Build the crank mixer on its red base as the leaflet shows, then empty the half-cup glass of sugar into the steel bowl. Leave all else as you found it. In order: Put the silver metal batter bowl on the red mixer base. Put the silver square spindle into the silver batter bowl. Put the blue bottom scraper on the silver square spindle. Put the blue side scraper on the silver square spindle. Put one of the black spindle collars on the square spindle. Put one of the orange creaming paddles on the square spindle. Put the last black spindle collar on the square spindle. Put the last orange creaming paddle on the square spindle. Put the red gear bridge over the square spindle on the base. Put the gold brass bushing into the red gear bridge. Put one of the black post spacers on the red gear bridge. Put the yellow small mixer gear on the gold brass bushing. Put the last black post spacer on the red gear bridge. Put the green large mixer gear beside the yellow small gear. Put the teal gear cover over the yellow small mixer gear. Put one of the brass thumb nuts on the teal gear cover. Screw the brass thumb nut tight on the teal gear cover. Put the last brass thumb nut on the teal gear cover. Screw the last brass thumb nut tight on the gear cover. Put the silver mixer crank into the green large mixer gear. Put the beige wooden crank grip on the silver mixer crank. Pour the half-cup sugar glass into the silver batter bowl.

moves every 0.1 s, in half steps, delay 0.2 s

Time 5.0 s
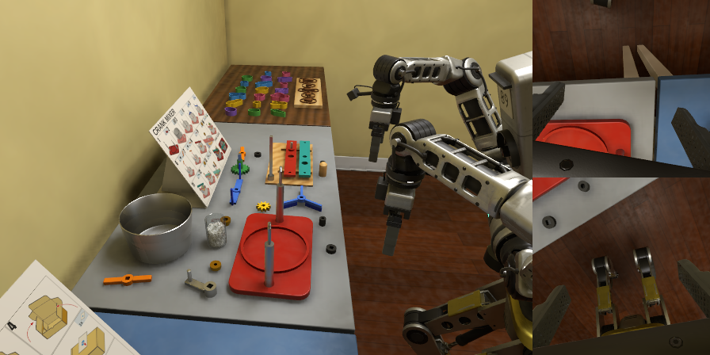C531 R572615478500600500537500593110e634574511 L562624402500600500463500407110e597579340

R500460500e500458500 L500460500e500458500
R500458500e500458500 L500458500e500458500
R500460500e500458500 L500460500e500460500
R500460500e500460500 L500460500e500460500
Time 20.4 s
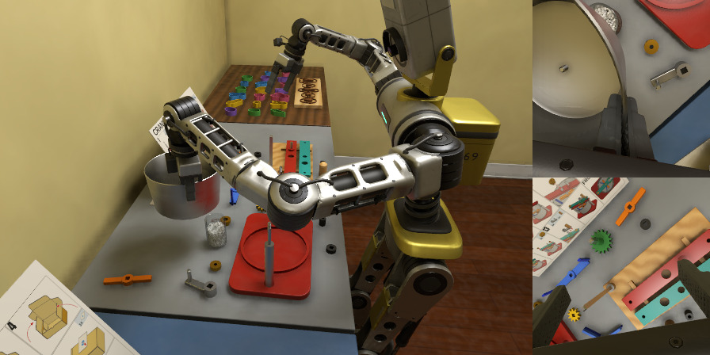C531 R507605572463593503555520581110e591579594 L458624434497600509524510403003e510595383

L600504471502538498500e543500422
L600510473504538498500e545508431
L592526475504536498500
L584548477502536498500
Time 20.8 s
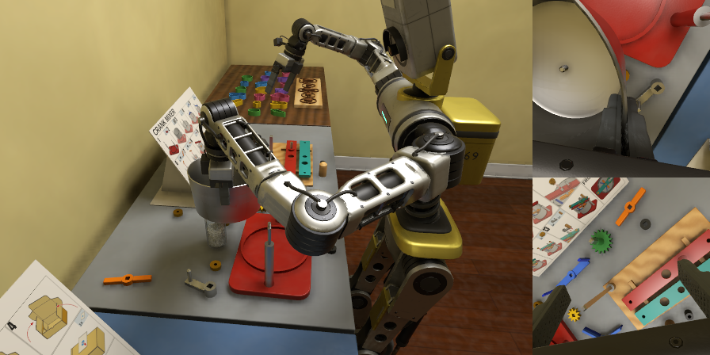C531 R507605572463593503555520581110e591579594 L480625427500600510495510401003e519593366

L562568483502538498500
L536586490502538498500
L514586496504534498500
L504572500504526498500
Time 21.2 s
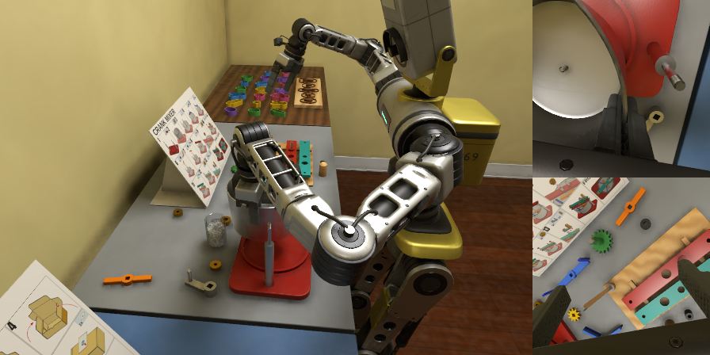C531 R507605572463593503555520581110e591579594 L493639424503600509467509406003e527599358

L502544500502516500500
L502518500502508500500
hold
hold
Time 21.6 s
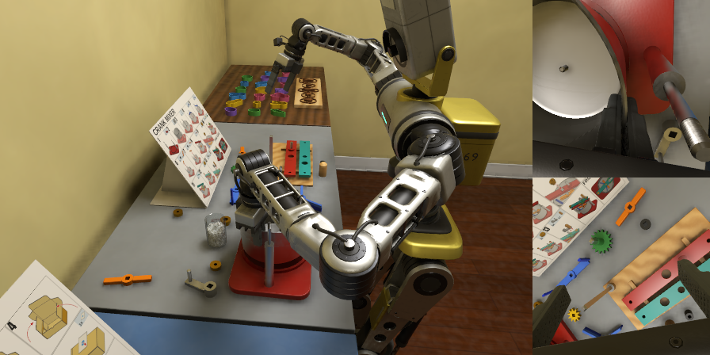C531 R507605572463593503555520581110e591579594 L494650423504600508454509412003e529603358

L500496502
L500496502504500498500
L500498502
L500504502508500496500
L500510502510500496500
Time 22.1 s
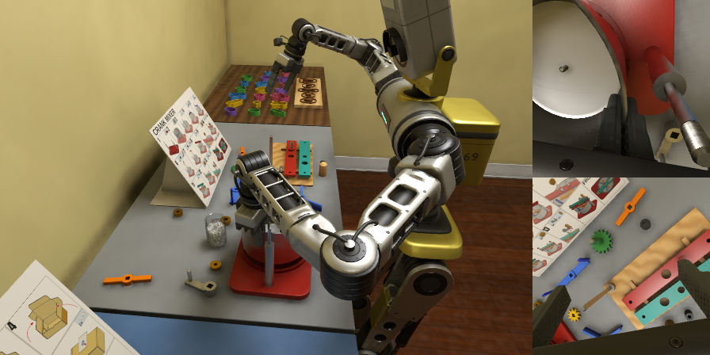C531 R507605572463593503555520581110e591579594 L494650423505599509454511412003e529603357

L502514502
L502514502504500498500
L502512502
L500510500
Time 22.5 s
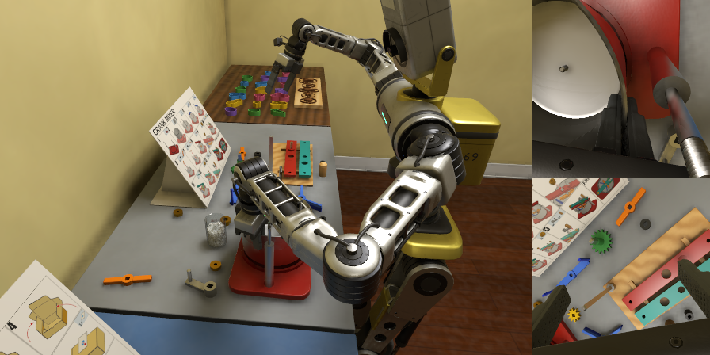C531 R507605572463593503555520581110e591579594 L494653424506599513454514412003e530605357

L500506500
hold
hold
hold
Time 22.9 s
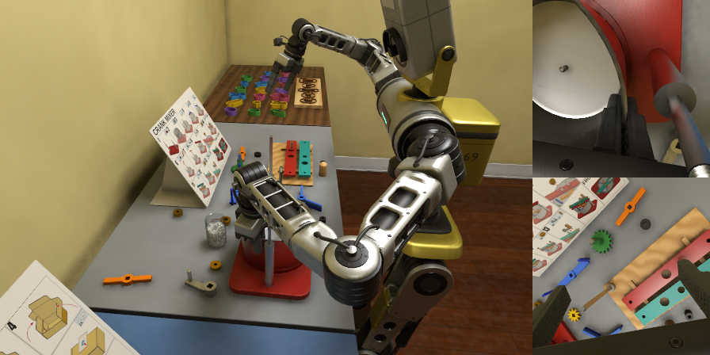C531 R507605572463593503555520581110e591579594 L494655424506599513454514412003e530605357

hold
R500506492494508498500 L502500500500500500540
R498514482488518494500 L502494500500500500540
R494522474484524490500 L502476500502500498540
R494524468480528490500 L500454500502500498521
R494524466480530490500 L500440498500500500500
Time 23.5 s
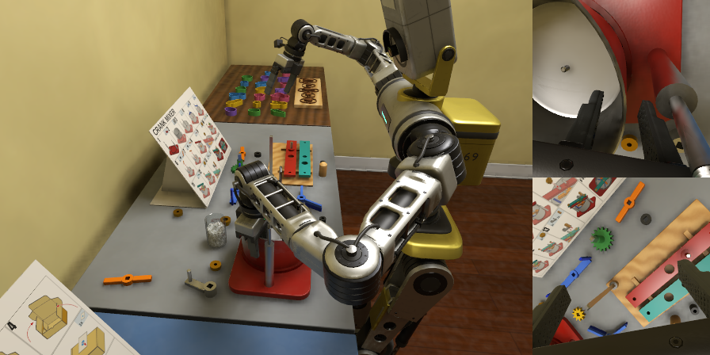C531 R507607569466594501563522575110e589577594 L494654424506599513454514412043e530605357

R494524466480530488500 L498432496498500504500
R494526468480530486500 L494424484498498510500e502466490
R494526468482530486500 L490418468498498516500e514458478
R496524468484532488500 L489422450498498518500
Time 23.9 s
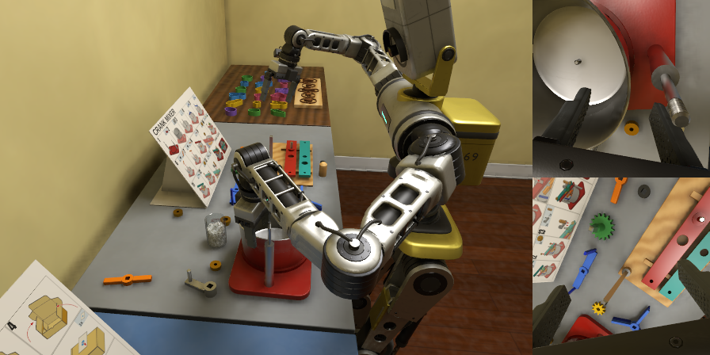C531 R506613562474596494580525555110e585574593 L494641423504599513454513412064e530599356

R496524466484532486500 L487430434498500520500
R494524466484530484500 L485440422496500520500
R494524468484530484500 L483450414496498520500
R494524468484532484500 L483458410496498520500
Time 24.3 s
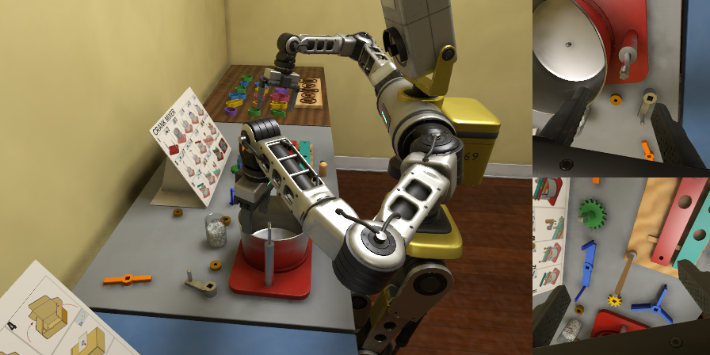C531 R505618555482598487593521531110e579571592 L491624411490599511454505412064e538592348

R496522468486532484500 L483462408498498522500
R494522468488530484500 L483458410498498522500
R494522468488530484500 L485452418496498520500
R494520472490524486500 L487454436496500516500
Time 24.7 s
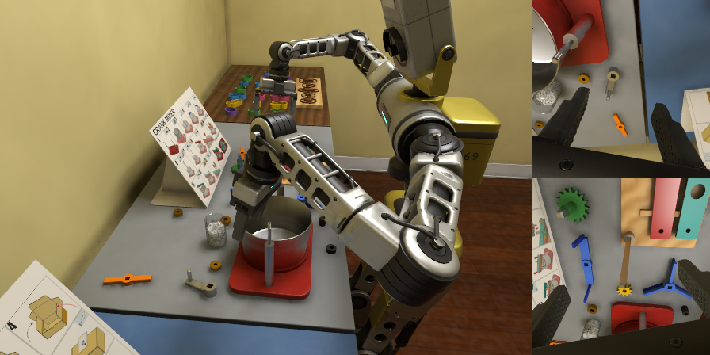C531 R504623549490598481599512509110e575570591 L488616394476597509455497411064e549589342

R496514482492518488500 L491464454498500512500
R498508490496510494500 L494480474
R500502496498504498500
hold
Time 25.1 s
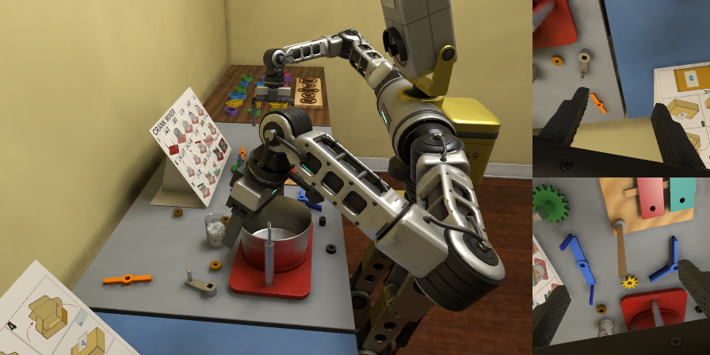C531 R503627543497597475599500489110e569569589 L485606378464593507456489411064e559586338

hold
hold
hold
L500502502
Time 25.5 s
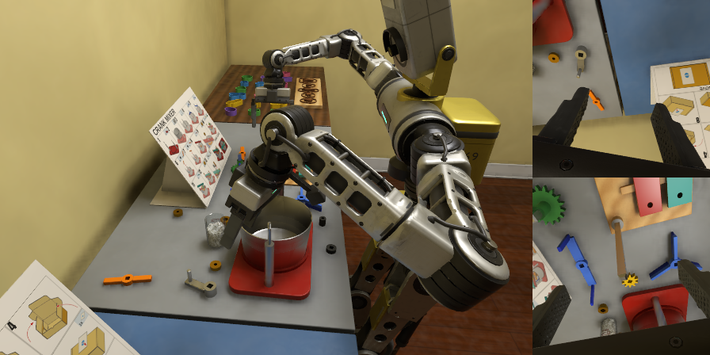C531 R503627543497597474599500488110e569569589 L485606378464593506456489411064e559586338

hold
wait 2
R500528494500498500460
R498558486500498500460
R498572482500498500460 L500500500
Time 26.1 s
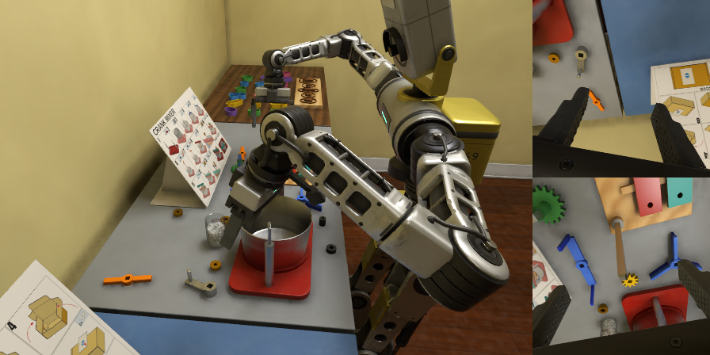C531 R503627543497597474599500488110e569569589 L485606378464593506456489411064e559586338

R498568484500498502462e484526500
R500554486e486526500
R500536490500500500500
R498518494
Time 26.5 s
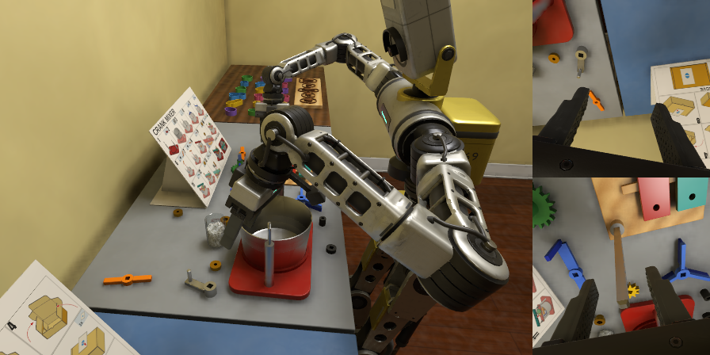C531 R503642539497597474600500490036e565574588 L485606378464593507456489411064e559586338

hold
hold
hold
R500500500500500500464
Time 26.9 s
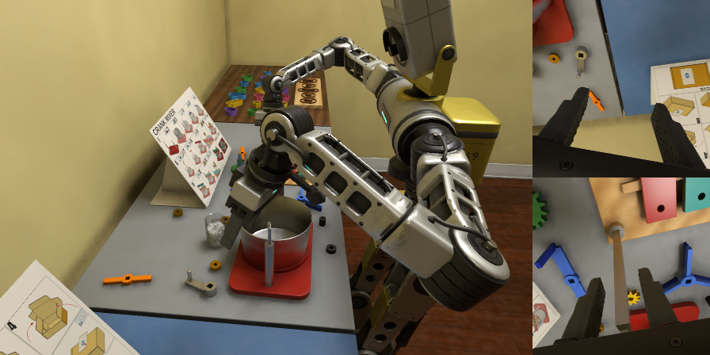C531 R502646538497597474600500490036e564575588 L485606378464593506456489411064e559586338

hold
hold
hold
R500484500
R500456500
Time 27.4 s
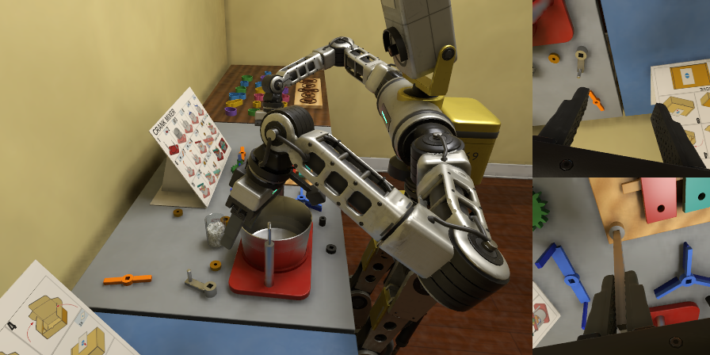C531 R502646538497597474599500490010e564575588 L485606378464593506456489411064e559586338

R500428490
R500408474
R500398462
R501398456500502500500e488454482
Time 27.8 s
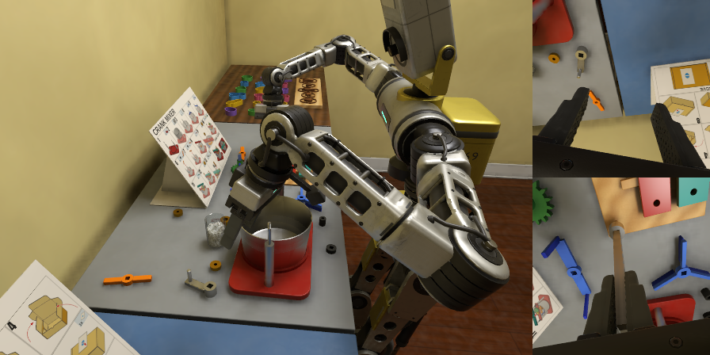C531 R502635536497597474599500490010e565571588 L485606378464593506456489411064e559586338

R501400454e486450478
R501400452e484452476
R501404446e478454470
R501408440e476452464
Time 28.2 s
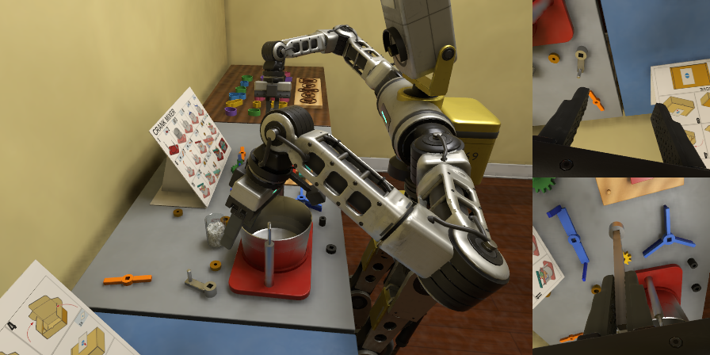C531 R503613527497597475599500489010e562561583 L485606378464593506456489411064e559586338

R501416430e472450458
R501426418e469450452
R499442408e467454446
R499458402e465458438
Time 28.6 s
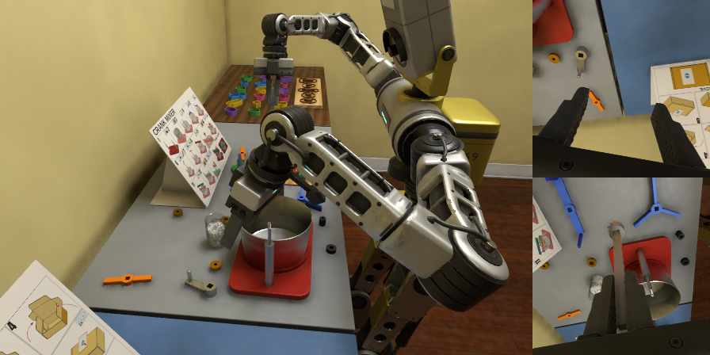C531 R503593513497597475599500489010e556550574 L485606378464593506456489411064e559586338

R499474396500502500500e463464434
R501492392e461470432
R501508392e461478432
R499526396e463486430
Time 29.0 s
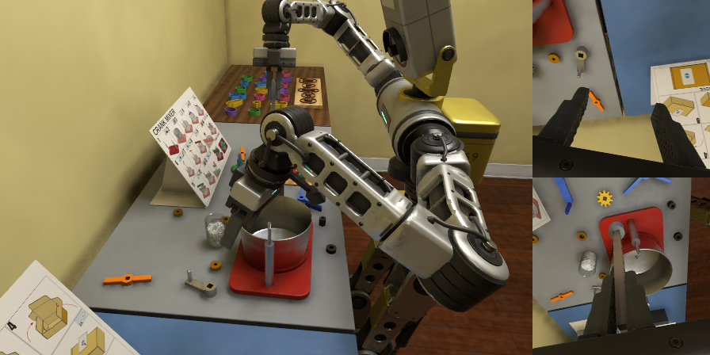C531 R503586491497597475599500488010e547542559 L485606378464593506456489411064e559586338

R499544402e463494434
R501560410e463504438
R499572422498502502500e465512444
R499584434e465520448
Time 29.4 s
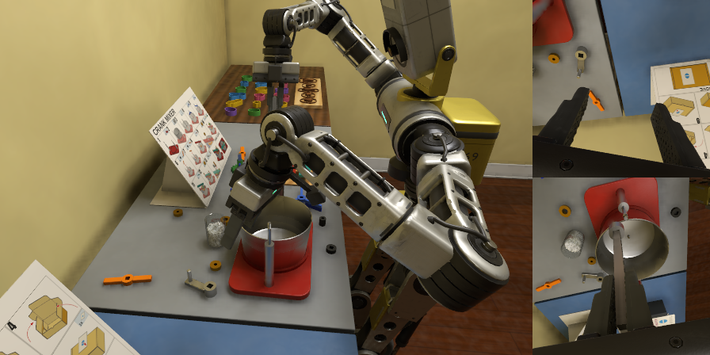C531 R503593469497597475599500488010e539540544 L485606378464593506456489411064e559586338

R499592442e465524450
R501596448e467528450
R501598452e469534450
R499600454e469538448
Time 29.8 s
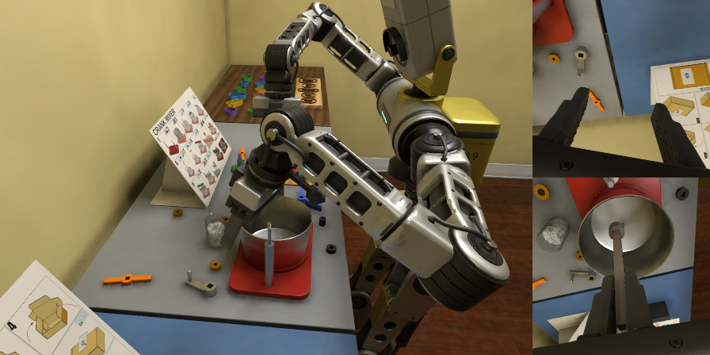C531 R503611454496597475599500487010e532545532 L485606378464593506456489411064e559586338

R498590460e475536450
R500572470
R498546480
R498518492
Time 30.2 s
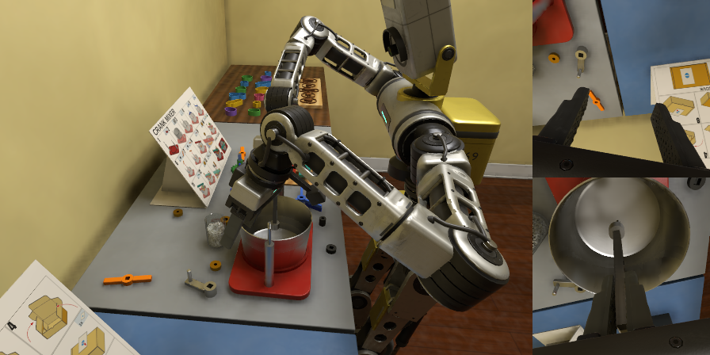C531 R504631444496597474599500487010e526553521 L485606378464593506456489411064e559586338

hold
R500498502
hold
R500502502
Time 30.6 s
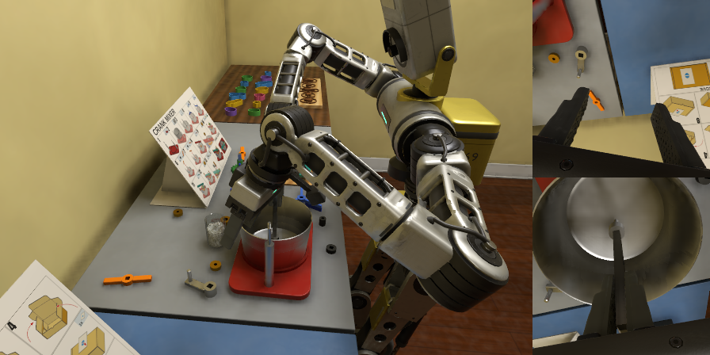C531 R503635442496597474599501487010e525554520 L485606378464593507456489411064e559586338

R500510504500502498500
R502514504
R500514502
R500514500
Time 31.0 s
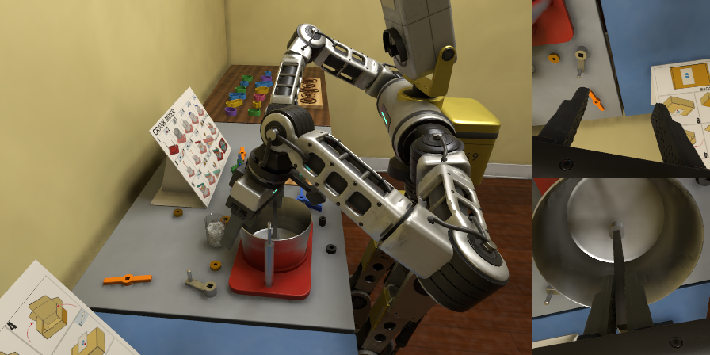C531 R504637443497597474599500486010e525555520 L485606378464593507456489411064e559586338

R502514498
R502510500
hold
hold
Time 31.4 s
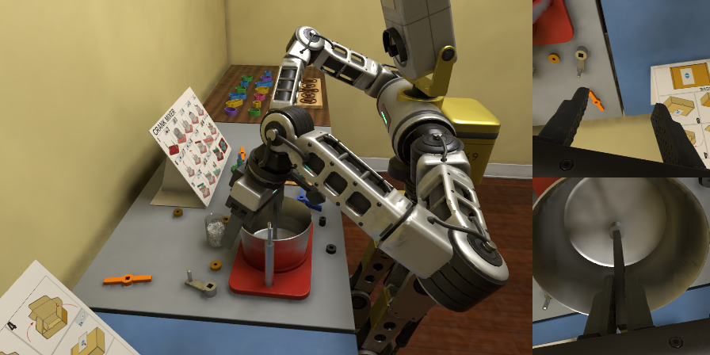C531 R504640443497597474599500486010e524556520 L485606378464593507456489411064e559586338

R500498500
hold
R500502500
R500508500
R500508500
hold
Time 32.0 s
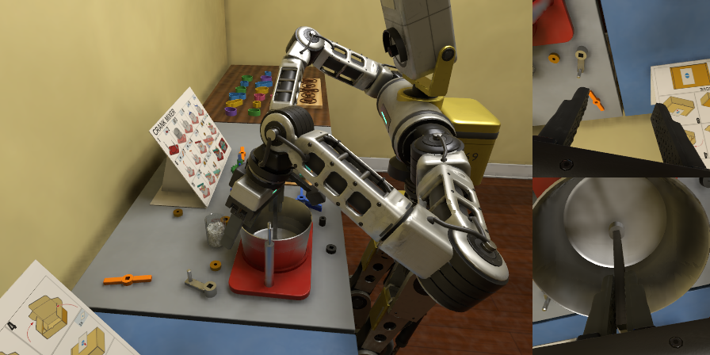C531 R504641443497597474599500486010e524557519 L485606378464593506456489411064e559586338

hold
hold
R500500500500500500540 L506500514496508500500
R500496500500500500540 L514500530492520500500
R500474502500500500540 L517498544490528500500
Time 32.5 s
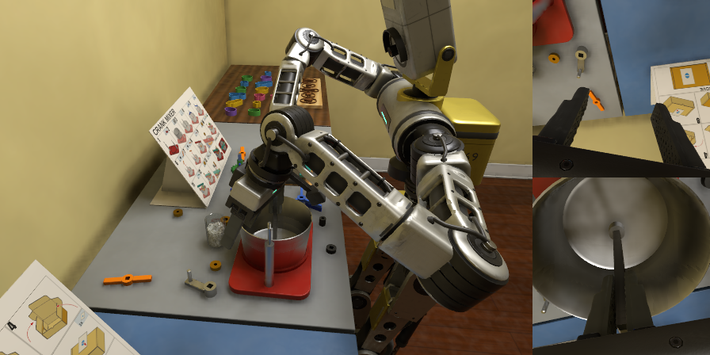C531 R504642443497597474599500486010e524557519 L485606379464593506456489411064e558586338

R500448502500500500514 L519498550488532500500
R500432500 L521500554488534500500
R502430502 L523500554488536500500e474498510
R502438518502500502500 L521500554488536500500e472496510
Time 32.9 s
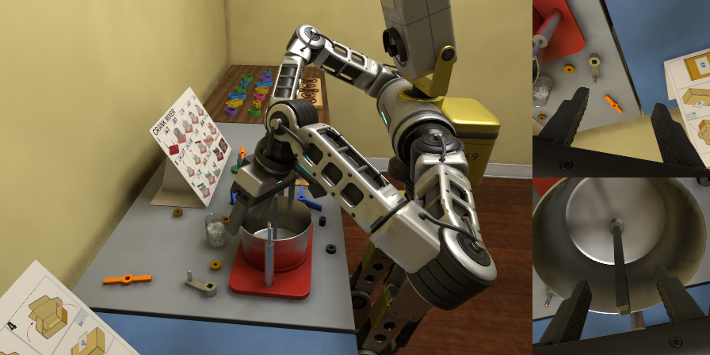C531 R504634443497597474599500486064e526553521 L489606388465594506438482424064e553587340

R500450540504500504500 L521500554488536502500
R501466570506500506500 L521500554488536500500
R503476592506502506500 L521498554488534500500
R505482604508502508500 L521498554490534500500
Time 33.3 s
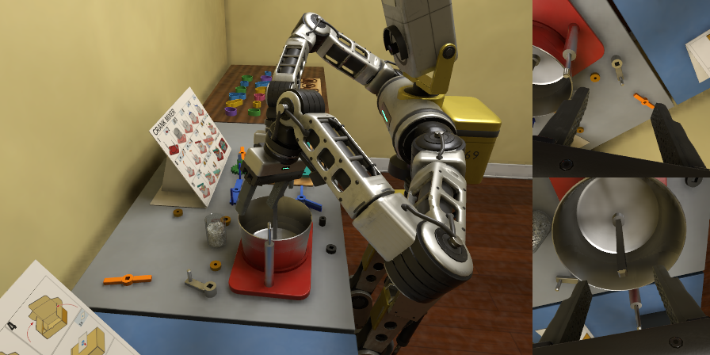C531 R504622449494597476599502486064e530546529 L494606400466594507420475446064e546587343

R505484608508500508500e547480583 L523500554490536500500
R505486608508500508500e551486583 L523500552490536500500e460494526
R505486610508502506500e553494583 L521500552488536500500e460488528
R505486610508502506500e555498581 L521500554490536500500e464480528
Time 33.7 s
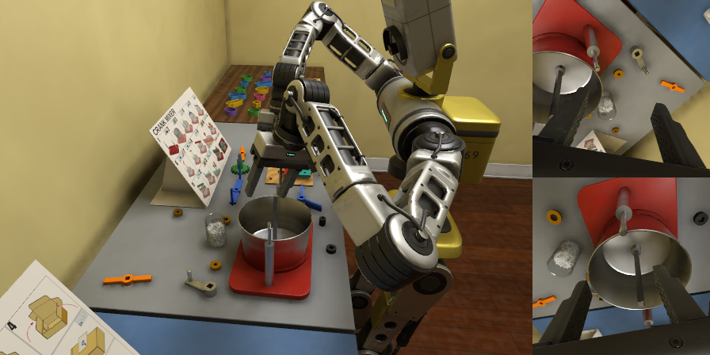C531 R504618469489597480599509486064e537542543 L498606411468594508410472468064e539587347

R503486608508502508500 L523504554490534500500e466478530
R505486608508502508500 L521506554490534502500e468472532
R505488610508500508500 L521506554490536502500e468476532
R505488610508500508500 L521508554490536500500
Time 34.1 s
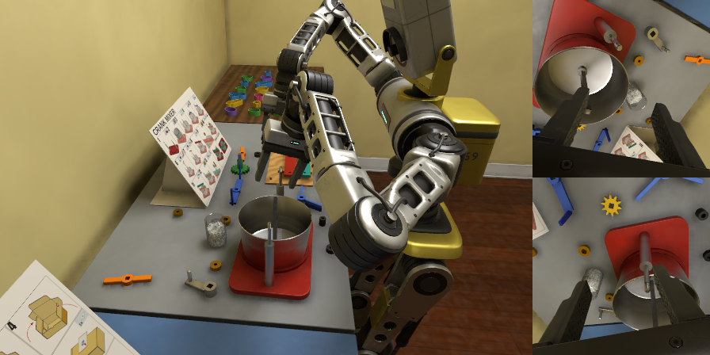C531 R505614495482597486598516485064e552543565 L503606424470595508405470498064e530582355

R503488608508502506500 L521510552490536500500e466484540
R503486608508502506500e561552565 L521512552490536500500e472478538
R505486610510502508500e561564561 L521514552492536502500e472482540
R505488610510502508500e561572555 L521516552492536502500
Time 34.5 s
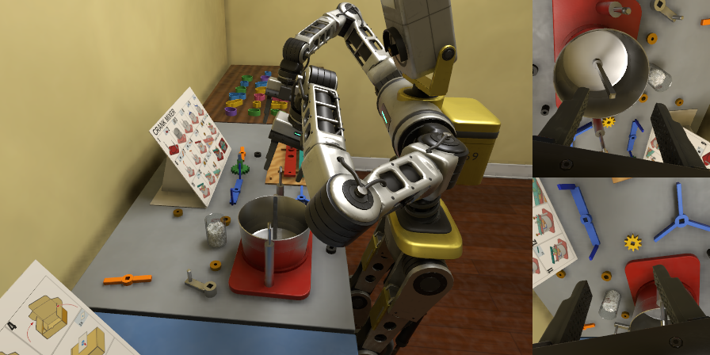C531 R506612516477597490597522485064e564548577 L507608434472596509407471523064e524579361

R503488610508502508500 L521518550492536500500
R501486610508502508500 L519522550490536500500
R503486610510502508500 L519522550492536502500
R503486610508502508500 L519524548492536502500
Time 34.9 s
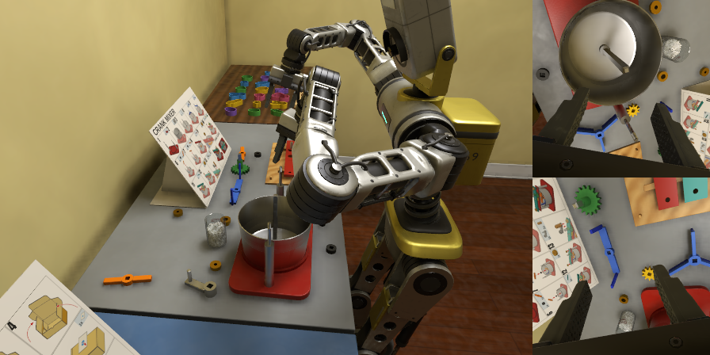C531 R507609543470595496595529486064e581566591 L512612447474596510419473552064e515577374

R503486606508502506500 L519528546492536500500
R503488590508502506500 L519530546492536502500
R501490566 L519532544492536502500
R500494536504500502500 L518534542492536502500
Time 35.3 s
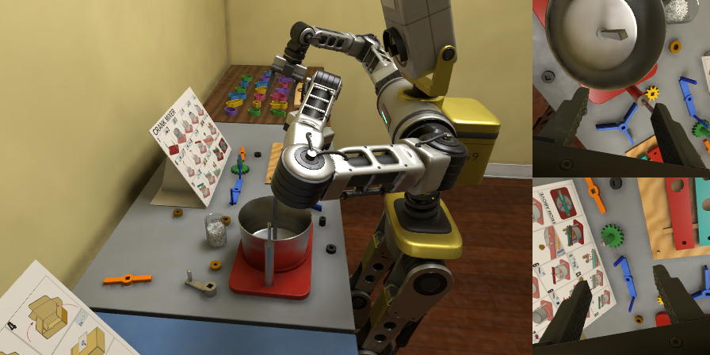C531 R508606566465594501593535487064e590577594 L517617457476597510437477574064e510579385

R500498512 L518534542492536502500
L518534542494536502500
R500500500 L518536542494536500500
L518538540492536500500
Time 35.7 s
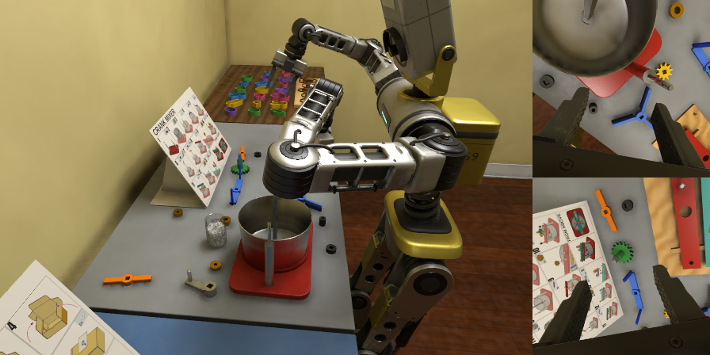C531 R508605572463593504592537488064e591579594 L520625467477597510460481590064e507582396

L516538540494536502500
L516540538494536502500
L516540538494536502500
L518540538494536502500
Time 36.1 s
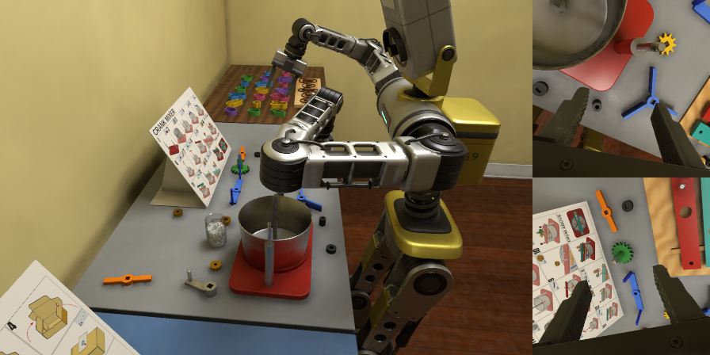C531 R508605572463593504592537487064e591579594 L524633476480597511486486598064e505586405

L516540538494536502500
L516540538494536502500
L516540538494536502500
L518540538496538502500
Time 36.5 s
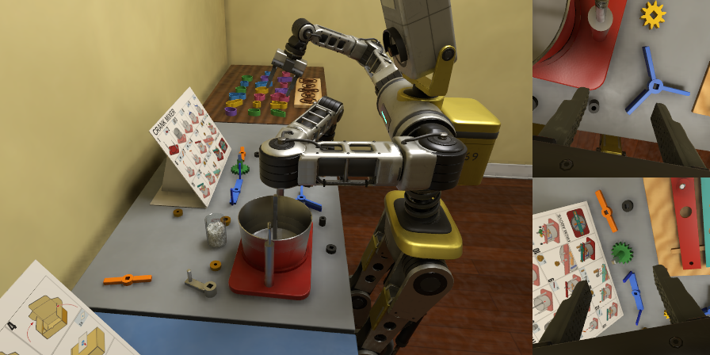C531 R508605572463593504592537487064e591579594 L527642484481598511514491599064e505589414

L516540538496538502500
L516540538496536502500
L516538536496534502500
L514532530496530502500
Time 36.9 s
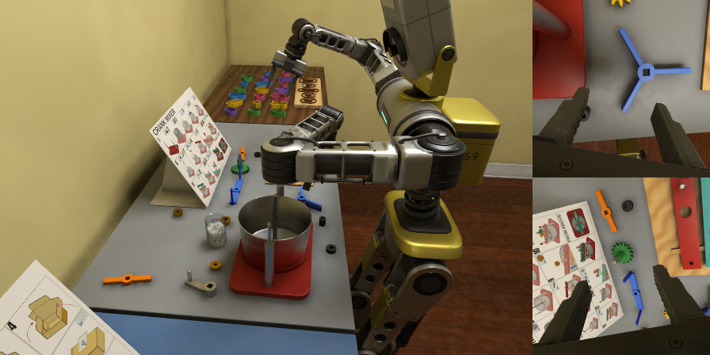C531 R508605572463593504592537487064e591579594 L531651492483598512541496591064e507593423

L510524522496522502500
L504512512498512502500
L502504504
hold
